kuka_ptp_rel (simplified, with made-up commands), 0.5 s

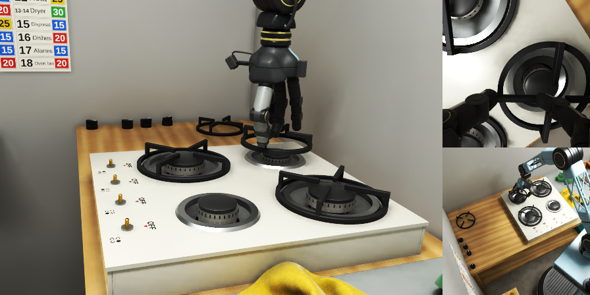R joints 11 39 0 101 2 38 -38, 734 -125 135, 3 2 -100, 90 43 4, 49, tips 0 -37 176, 30 105 172, 0 36 178, -30 95 176. Torso joints 589. Camera 110 -737 365, 60 74 -30, 78 -62 4

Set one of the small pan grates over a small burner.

PTP_REL {A1 1.91, A2 0.77, A3 1.49, A4 1.02, A5 1.05, A6 -2.85, A7 -1.92}
GRIP(34.9)
